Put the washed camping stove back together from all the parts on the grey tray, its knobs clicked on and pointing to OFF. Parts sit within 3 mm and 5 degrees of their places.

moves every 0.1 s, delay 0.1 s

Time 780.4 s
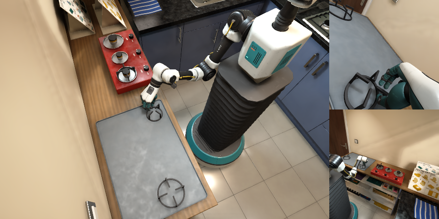C562 R475749392491599488441485421018t515530624i524564625m506564625r490540566l479539559e560735445

R502498499
Rt500505500i500495500m500496500
hold
Rt500505500i500494500m500495500
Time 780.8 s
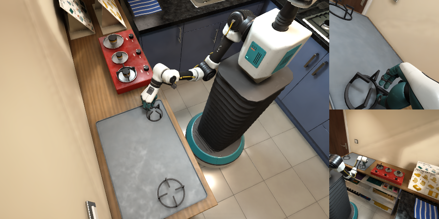C562 R475750392491599488441485421017t515531624i524563626m506563625r490540566l479539559e560735445

Rt500505500i500494500m500495500
Rt500504500i500494500m500495500
Rt500505500i500497500m500495500
R501499500t500501500i499497499m500499500
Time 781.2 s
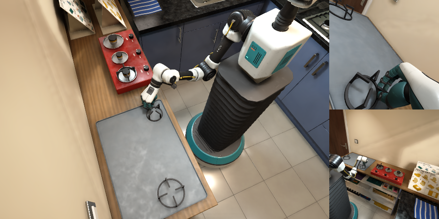C562 R475750392491599488441485421004t515537625i524556626m506557625r490540566l479539559e560735445

Rt502522490i497487494m499491494r500500499l500500499
Rt506541475i494477489m498481488r500500497l500500497
Rt509551461i493471483m498475482l501500497
Rt509549462m498475483r500500497
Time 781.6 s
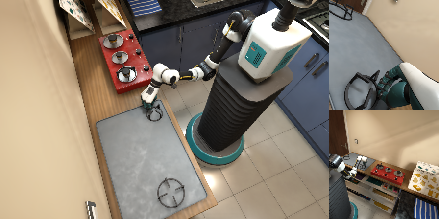C562 R475750392491599488441485421000t516540624i525554626m507555624r490540564l479539558e560735445

Rt509549463i492470483m497474483r500500497l501501498
Rl501500498
Rr500500497l500500498
Rl500500498
R501492500i493470482r500501497l500500498
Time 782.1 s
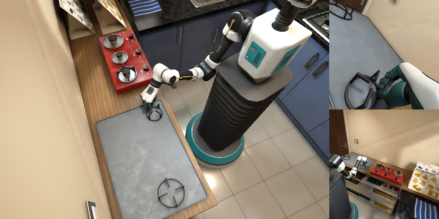C562 R475750392491599488441485421000t515541623i524554626m506555625r490540560l479539555e560735445

R501481501
R496470509499501500500l500501498
R488463522499503499500
R482461534498505499500r499501499
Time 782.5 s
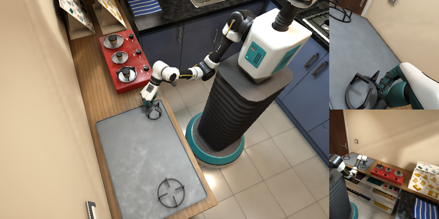C562 R474744393491599488441485421000t515541623i524554626m506555625r490541558l479540552e557734446

R479464540498506498500
R479466542498506498500
R478467541498506499500r500501499l500501499
R479468540498506499500
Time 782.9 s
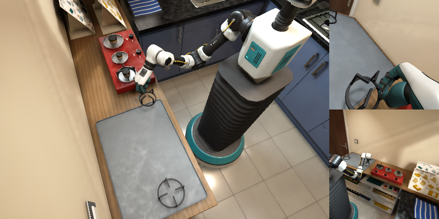C562 R465729409493599486434485426000t515541623i524554626m506555625r490541557l478541551e544728464

R479467541498507499500
R478468542499507499500
R477471543499507499500
R476478545499507500500
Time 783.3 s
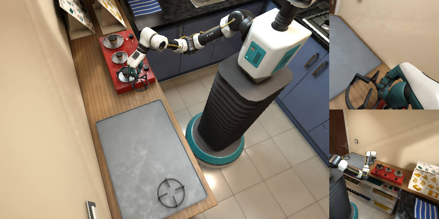C562 R455717427493599485427484433000t515541623i524554626m506555625r490542556l478542551e535716483

R476488547500507500500
R475496548500508500500
R475498548500508500500
R475499548500508501500
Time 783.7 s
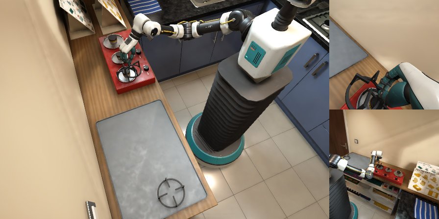C562 R444711447492598485420484442000t515541623i524554626m506555625r490542556l478542551e532704499

R475500548500508501500
R474501548500508500500
R474500548501508500500
R475503548501508500500
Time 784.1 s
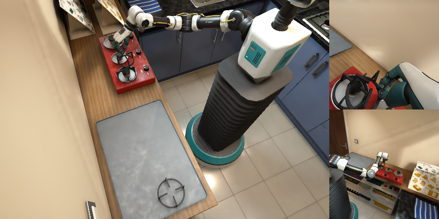C562 R432712468490598485414484451000t515541623i524554626m506555625r490542556l478542551e531696505

R475507547500508501500
R479515540500507501500
R486524528501504500500
R493526515501502500500
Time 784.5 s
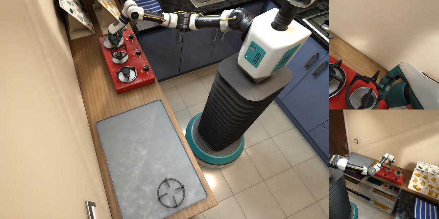C562 R421716488488598487409484461000t515541623i524554626m506555625r490542556l478542551e526692502

R499521504
R502512500
R503504499
hold
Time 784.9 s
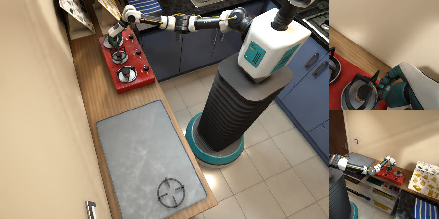C562 R419726492488599487409484463000t515541623i524554626m506555625r490542556l478542551e525693499

hold
hold
R503501498499501500500
R504505498499502500500
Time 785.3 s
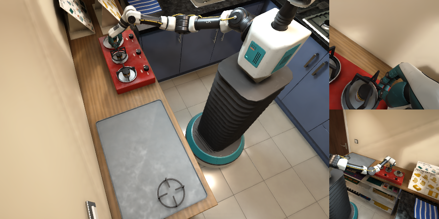C562 R419727492488599488409484463000t515541623i524554626m506555625r490542556l478542551e525693498

R504506499
R503504499
R502503499
R502503499
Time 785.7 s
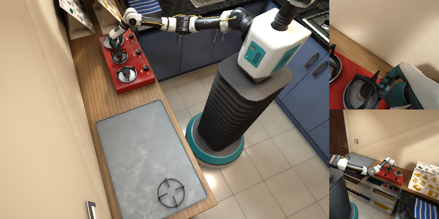C562 R419730492488598487408484464000t515541623i524554626m506555625r490542556l478542551e526695499

R502503500
R502504500
R502503500
R502502500
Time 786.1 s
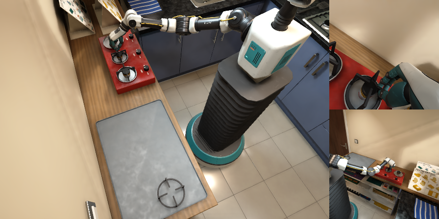C562 R419733492488598487408484464000t515541623i524554626m506555625r490542556l478542551e526696498

R503501500
Rt509548464i492470482r500501500
hold
hold
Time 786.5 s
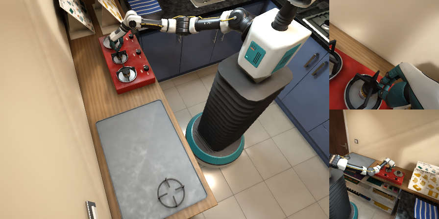C562 R419734492488598487408484464000t515541623i524554626m506555625r490542556l478542551e526696498

R502498499
hold
hold
hold
R502497499
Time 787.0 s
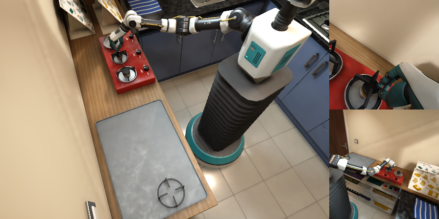C562 R419734492488598487408484464000t515541623i525554626m506555625r490543556l478542551e526696498

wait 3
Rt508547466i492471483m498475484
Rt503526488i496485493m499487493
Rt500499500i501500500m500499500
Rt500498500i500502500m500502500
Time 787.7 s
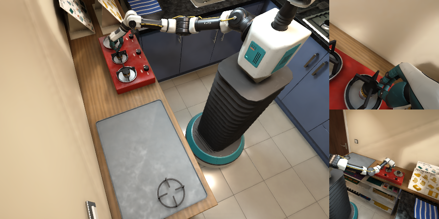C562 R419733492488598487408484464000t515540624i525554626m507555625r490543556l478542551e526696498

Rt500497500i500504500m500504500
Rt500495500i500508500m500507500r500499502l500499502
Rt500494500i499507499m500507500r500497504l500499503
Rt500496500i499504499m500503500r500498506l501498506
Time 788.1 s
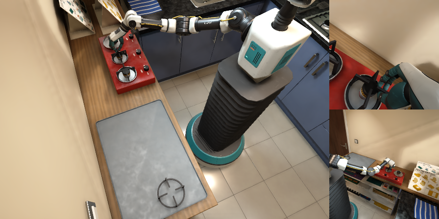C562 R419733492488598487408484464011t515534624i525560626m507561625r490542557l478541552e526696498

Ri499500500r500499503l500500504
R503492499r500500502l500500502
R503482499t500498500i500501500m500501500r500500502l500500502
R507476488501496500500
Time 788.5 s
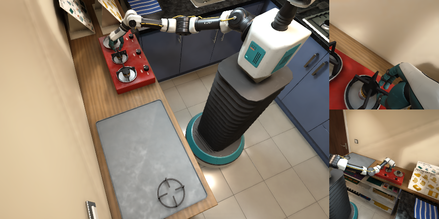C562 R419732491488598487408484464016t515532624i524562626m507562625r490540562l478540556e526696498

R514475470502489501500r500500502
R520481455502484501500r500500502l501500502
R523489449503482501500r500500502
R522496450503482501500r500500502
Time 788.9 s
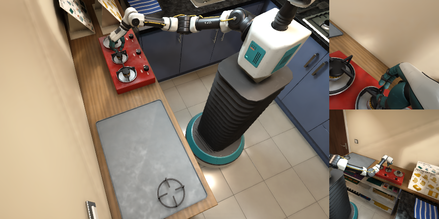C562 R425723478489599488415484449019t515530624i524564625m507564625r490540565l479540559e528696501

R520500453502483501500l500499501
R517501459501486501500
R515502467501489501500
R510501479501492501500
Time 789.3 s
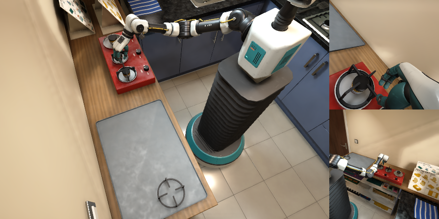C562 R432724460490599489429485431018t515530624i524564625m507564625r490540566l479539560e529701497

R505499491
hold
hold
hold
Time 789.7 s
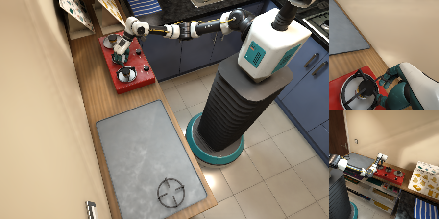C562 R434725456490599489433485427018t515530624i524564625m507564625r490540566l479539560e529703495

R502498500
B500501503
B501502511
B503504522
B504505533
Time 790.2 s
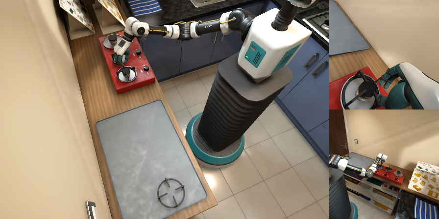C562 R434725454490599489434485427018t515530624i524564625m507564625r490540566l479539560e528703493

B505507543
B506509552
B507511560
B507512567
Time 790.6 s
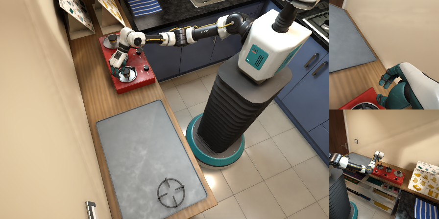C562 R431725427491599488443485419018t515530624i524564625m507564625r490540566l479539560e520703478

B507513573
B508514578
B508515580
B509515581
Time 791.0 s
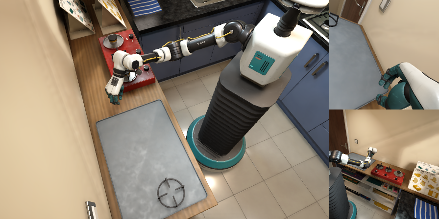C562 R435725382494599486462485409018t515530624i524564625m507564625r490540566l479539560e511703450

B508514580
B508513576
B508513573
B507512567
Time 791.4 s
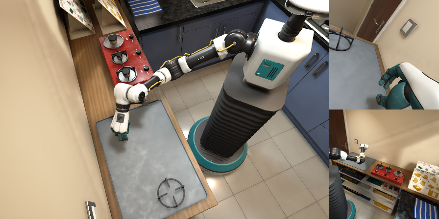C562 R451725332498599485484485402019t515530624i524564625m507564625r490540566l479539560e509703418

B506511561
B506509553
B505508543
B504506533
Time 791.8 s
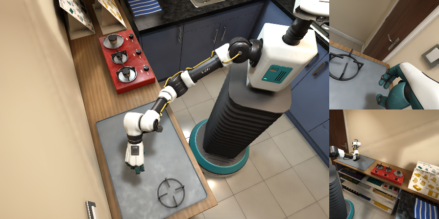C562 R471725298500599485502485401019t515530624i524564625m507564625r490540566l479539560e512703392

B502504522
B501502512
hold
hold
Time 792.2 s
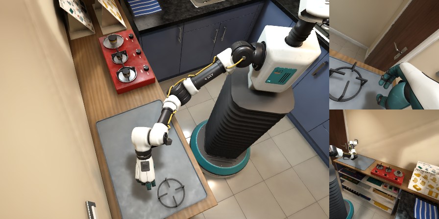C562 R481725285501599485510485402019t515530624i524564625m507564625r490540566l479539560e515703383

hold
hold
R503499499
R508503495500496500500
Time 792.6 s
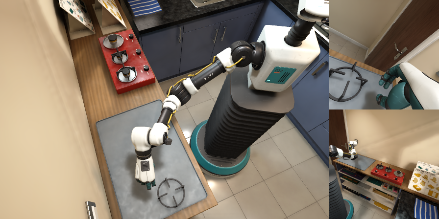C562 R481725286501599485510485402019t515530624i524564625m507564625r490540566l479539560e515703382

R514509490500492500500
R522517482500488500500
R527523477500485500500
R527525477500485500500
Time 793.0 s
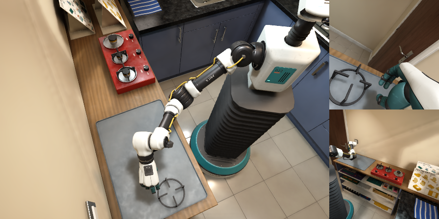C562 R486729281503599485520485403019t515530624i524564625m507564625r490540566l479539560e519705377

R523524482500487501500
R515520489500492501500
R507514496500496500500
R503506500
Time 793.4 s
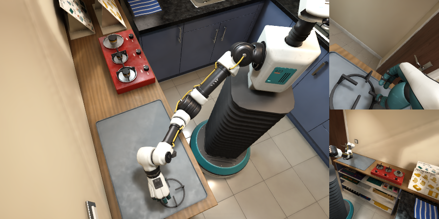C562 R495740273505599487537486408019t515530624i524564625m507564625r490540566l479539560e526706366

hold
hold
R502505501
R502511501
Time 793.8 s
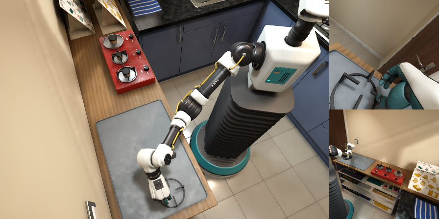C562 R495742273506599487538485409019t515530624i524564625m507564625r490540566l479539560e527706365

R501513502
R501511502
R501509502
R502505501
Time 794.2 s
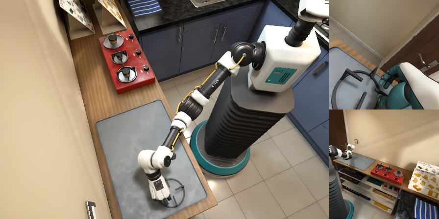C562 R495748273506599487538485409019t515530624i524564625m507564625r490540566l479539560e528707365

R502502501
hold
R501498501
Rt500504500i500496500m500496500
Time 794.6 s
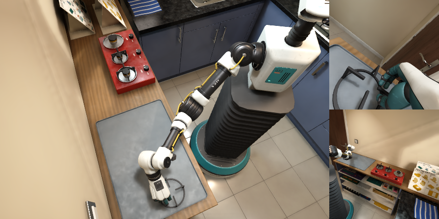C562 R495750273506599487538485409019t515530624i524564625m507564625r490540566l479539560e528708365

hold
Ri500495500m500496500
Rt500503500i499495500m500496500
Rt500503500i499495500m500496500
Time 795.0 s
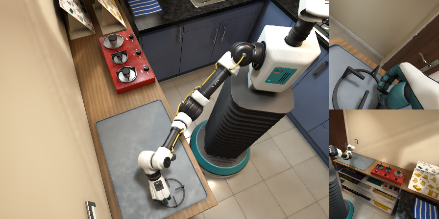C562 R495750273506599487538485409010t515534624i524559625m507559625r490540566l479539560e528707364

Ri500495500m500495500
Rt500503500i500495500m500495500
Rt500503500i500500499m500495500
Rt501510497i498495498m499496498r500500499l500500499
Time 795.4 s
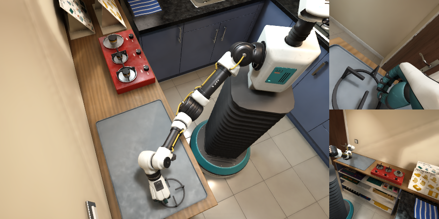C562 R495750273506599487538485409004t515536624i524554626m507554626r490540566l479539560e528707364

Rt504532484i496485492m498487491r500500497l501500498
Rt508547468i494475487m497478484l501500497
Rt509549463i494473484m498475482r500500497
Rt509548464i494472484r500500497l501500497
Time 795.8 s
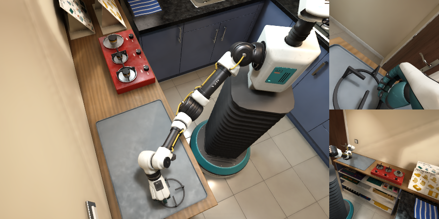C562 R495750273506599487538485409000t515540623i523554625m506554625r490540563l479539558e528708364

Rm498474482r500500497
Rt508547465r500500497l501501498
Rr500500497l500500498
hold
R501496501r500501498l500500498
R501487501
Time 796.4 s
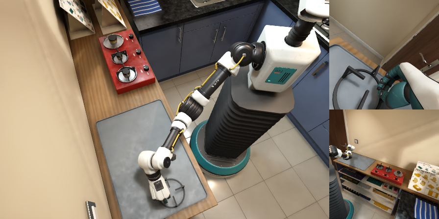C562 R495750273506599487538485409000t516540623i524554625m506554625r490540559l479539554e528708365

R501477502
R500466505500504498500r499501499l500501499
R499460507501509495500
R498459510501513493500
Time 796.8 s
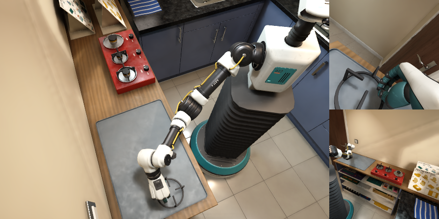C562 R495742273507599486536485408000t516540623i524554625m506553624r490541558l479540552e526707366

R498463510501515494500i493471483r500501499l500501499
R498466511501516496500
R498466511500516498500
R499469511500516499500
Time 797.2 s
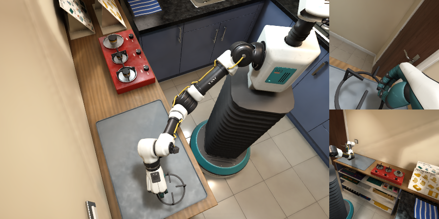C562 R494727277511598486515484402000t516540623i523554625m506553624r490542556l478541551e521706373

R499472509500514500500
R499476508500512500500
R500481506500509500500
R500488504500505499500
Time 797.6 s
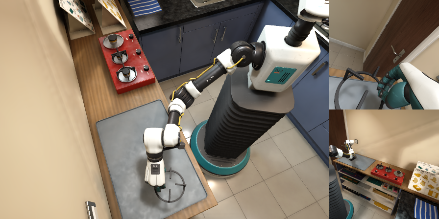C562 R493716281508598484494484401000t516540623i523554625m506553624r490542556l478541551e518706379

hold
hold
hold
R502497501
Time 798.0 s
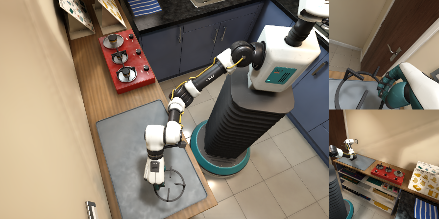C562 R492714282508598483490484402000t516540623i523554625m506553624r490542556l478541551e518705380

B499498497
B498495493
Rt507547466m498475483r500501499l500501500 B496491487
B494487481
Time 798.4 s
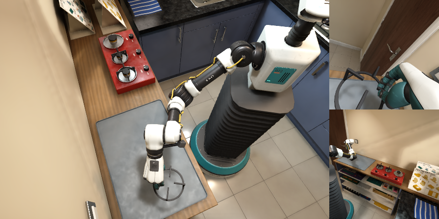C562 R491714283508598483489484402000t516540623i523554625m506553624r490542556l478541551e517705381

B492483476
B490480471
B489477466
B488474461
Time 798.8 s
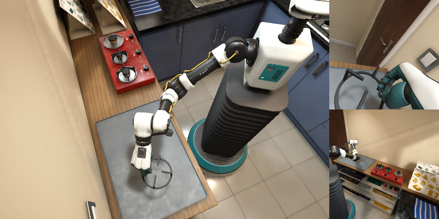C562 R476714297507598483482484403000t515540623i523554625m506553624r490543556l478542551e509705394

B486471457
B484468453
B483466450
B482464447
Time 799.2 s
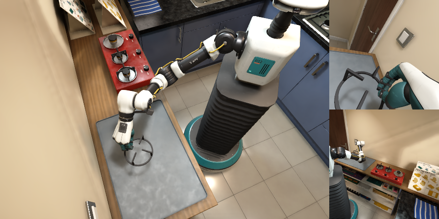C562 R454714325505598482470484406000t515540623i523554625m506553624r490543556l478542551e498705416

B481463445
B480461442
B480461441
B480460440
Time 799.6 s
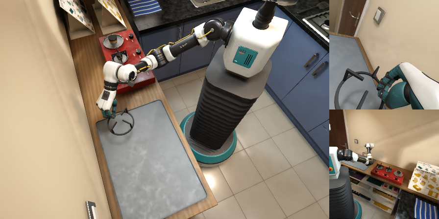C562 R429714365502598481455484412000t515540623i523554625m506553624r490543556l478542551e488705448

B480460440
B479459439
B480460440
B480461442
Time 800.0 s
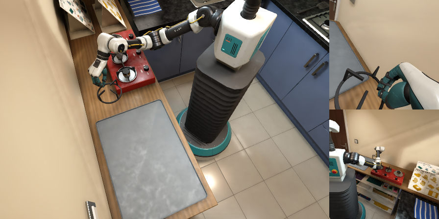C562 R411714413499598481440484421000t515540623i523554625m506553624r490543556l478542551e484705484

B481462444
B481463445
B483465448
B484467451
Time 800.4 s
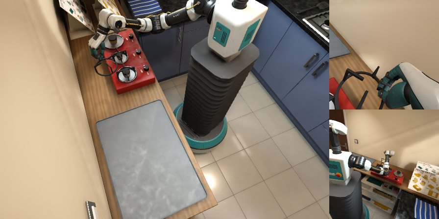C562 R402714461495598482428484433000t515540623i523554625m506553624r490543556l478542551e485705518

B485469454
B486472458
B488475463
B489478467
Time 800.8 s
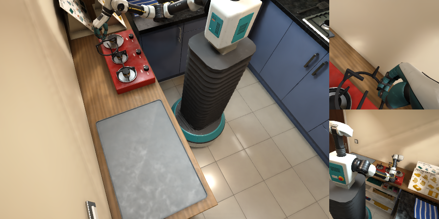C562 R400714501493598483419484443000t515540623i523554625m506553624r490543556l478542551e491705546

B491481472
B493484477
Rt506547466i493471482 B495488483
B496492489
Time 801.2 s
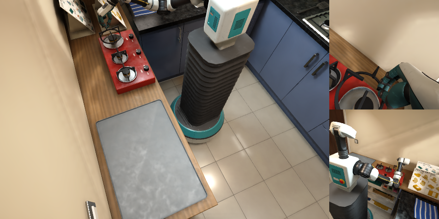C562 R402714525491598483415484451000t515540623i523553625m506553624r490543556l478542551e496705562

B498496494
hold
hold
hold
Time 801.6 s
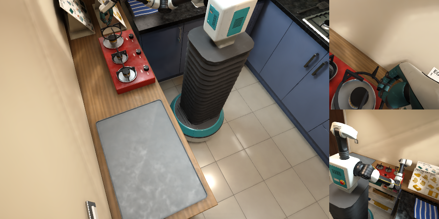C562 R403714532491598484413484452000t515540623i524553625m506553625r490543556l478542551e498705566

hold
hold
hold
hold
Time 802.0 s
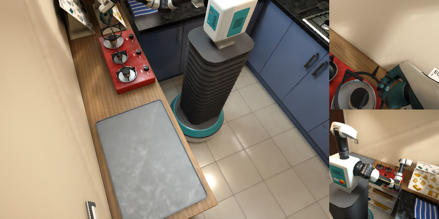C562 R403714531491598484413484452000t515540623i524553625m506553624r490543556l478542551e498705566

hold
R502502499500503500500
R501508500500507500500
R501519501500508500500
